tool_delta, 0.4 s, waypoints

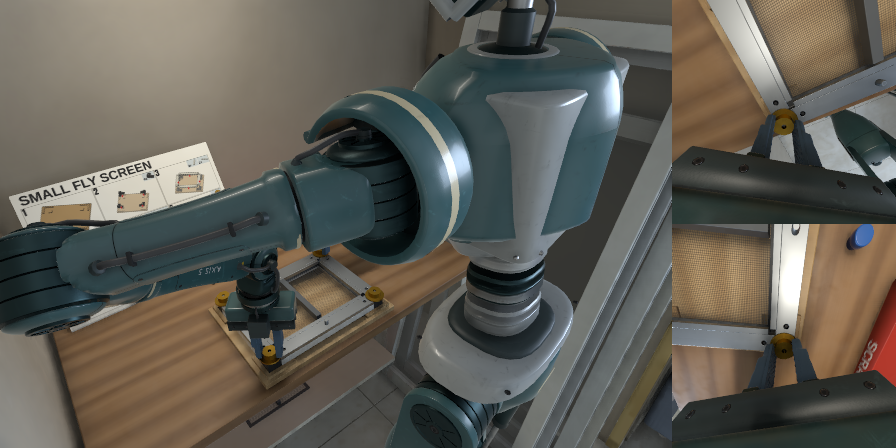R -62 600 832, 0 100 0, -83 0 56, 23. L -143 600 524, 0 100 1, 100 0 -1, 25. Base. Camera 1479, -2 54 84, 100 4 0

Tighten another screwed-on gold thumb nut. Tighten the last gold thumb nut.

R500500500500500500512 L500500500500500500510 B500500500
